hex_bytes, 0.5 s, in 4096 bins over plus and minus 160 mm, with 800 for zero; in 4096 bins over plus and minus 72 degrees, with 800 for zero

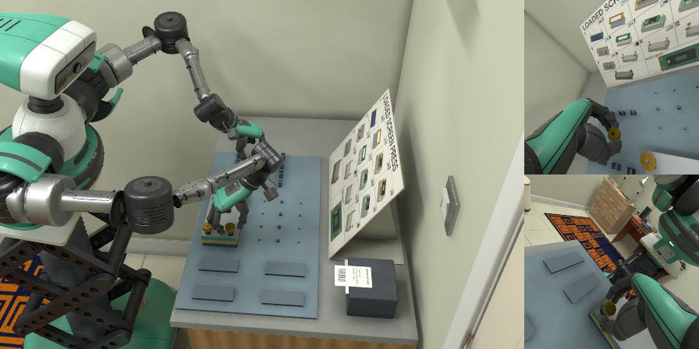R -102 999 947, -1 100 0, -97 -1 -26, 33, tips 15 23 125, 23 70 126, 6 70 125, -10 40 66, -21 39 60. L -49 962 1183, 1 100 0, -89 1 -45, 19, tips 16 -29 124, 24 -62 126, 7 -63 126, -10 -43 56, -22 -42 51. Base. Camera 1080, -1 66 75, 100 2 0

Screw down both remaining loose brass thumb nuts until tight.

800800800800800800A988008008008008008008008008008008008008008008007B2B367B77FB7F83E7F49800800800800800800800800800800800800800800800800800800
